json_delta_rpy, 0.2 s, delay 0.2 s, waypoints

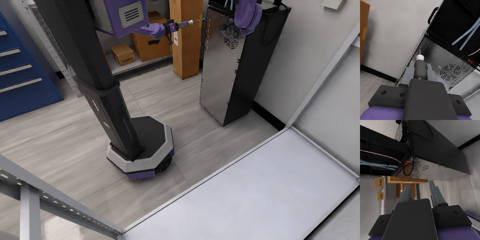R 439 -444 982, 80 31 -50, -21 -64 -74, 47. L 594 -1 855, 92 -39 0, -36 -87 34, 29. Base. Camera -403 -727 1312, 51 41 -76, 60 -80 -3

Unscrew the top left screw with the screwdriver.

{"right": {"position": {"x": 1.4, "y": -0.3, "z": -0.8}, "rotation": {"roll": -0.2, "pitch": 0.3, "yaw": -0.2}}, "left": {"position": {"x": -16.9, "y": 8.2, "z": 0.7}, "rotation": {"roll": -0.2, "pitch": 0.2, "yaw": 0.0}, "grip": 0.21}, "base": {"forward": 0.1, "left": 0.0, "turn_left": -0.1}}
